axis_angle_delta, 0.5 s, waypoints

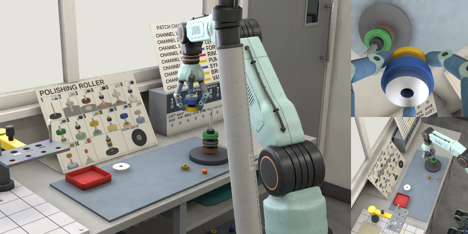R 535 -192 1003, -1 -1 -100, 94 35 -2, 49, tips 0 -34 146, 27 15 146, -28 16 146. Base. Camera -673 877 1457, 74 -61 -29, -64 -77 0

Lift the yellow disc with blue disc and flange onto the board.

position: 5.1 5.8 -11.6; rotation: 0.43 -0.90 0.10 0.3; gripper: 3.4; thumb: 0.0 1.3 -0.4; index: -1.5 -0.9 -0.6; middle: 1.7 -1.0 -0.6
base: 0.0 0.0 0.0
